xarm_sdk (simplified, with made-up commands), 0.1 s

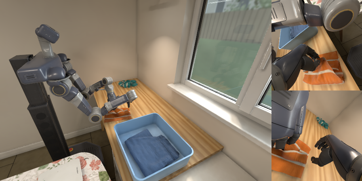R 539 -141 912, 6 20 -98, 27 94 21, 38, tips 15 20 124, 21 73 126, 4 73 125, -12 74 122, -27 75 109. L 386 -134 908, -3 20 -98, -14 97 20, 0, tips 17 -45 122, 21 -57 125, 5 -57 125, -13 -51 121, -27 -52 109. Base. Camera 208 -1024 1542, 37 81 -46, 91 -42 0
right.set_servo_cartesian([538.7, -141.4, 912.1, 167.8, -0.2, 164.1])
right.set_gripper_position(338)
right.move_thumb(15.0, 20.1, 124.2)
right.move_index(20.8, 73.5, 125.6)
right.move_middle(3.7, 73.1, 124.9)
right.move_ring(-12.4, 73.7, 121.6)
right.move_little(-27.2, 75.5, 109.4)
left.set_servo_cartesian([386.2, -133.8, 908.3, 168.2, -0.1, -172.0])
left.set_gripper_position(0)
left.move_thumb(17.3, -44.8, 121.5)
left.move_index(21.4, -56.6, 125.4)
left.move_middle(4.6, -56.6, 125.0)
left.move_ring(-12.9, -51.1, 121.2)
left.move_little(-27.4, -52.4, 109.2)
base.move(0.0, 0.0, 0.0)

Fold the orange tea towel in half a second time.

right.set_servo_cartesian([538.8, -141.6, 912.0, 167.8, -0.2, 164.1])
right.set_gripper_position(339)
right.move_thumb(15.1, 19.6, 124.2)
right.move_index(21.1, 74.3, 125.3)
right.move_middle(3.7, 72.9, 124.8)
right.move_ring(-12.8, 73.4, 121.9)
right.move_little(-27.1, 75.5, 109.4)
left.set_servo_cartesian([380.8, -141.4, 907.7, 167.7, 0.1, -173.5])
left.move_thumb(18.4, -64.8, 111.6)
left.move_index(19.5, -41.3, 118.8)
left.move_middle(4.4, -48.6, 121.2)
left.move_ring(-12.9, -51.9, 121.3)
left.move_little(-27.2, -52.8, 109.3)
base.move(-0.1, 0.0, 0.0)
